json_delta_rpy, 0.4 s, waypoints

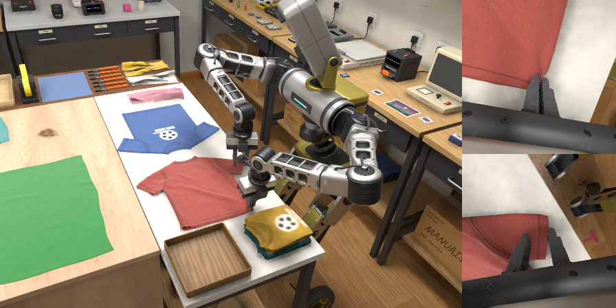R 301 -54 883, 0 0 -100, -92 39 0, 28. L 371 155 885, 0 -21 -98, -100 2 0, 3. Base. Camera 905 961 1767, -39 -71 -58, -89 45 5

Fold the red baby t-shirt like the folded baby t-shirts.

{"right": {"position": {"x": -0.1, "y": 0.9, "z": -3.5}, "rotation": {"roll": 0.1, "pitch": 0.0, "yaw": 0.0}}, "left": {"position": {"x": 0.1, "y": 0.0, "z": -0.2}, "rotation": {"roll": 0.1, "pitch": 0.0, "yaw": 0.1}, "grip": 0.05}}
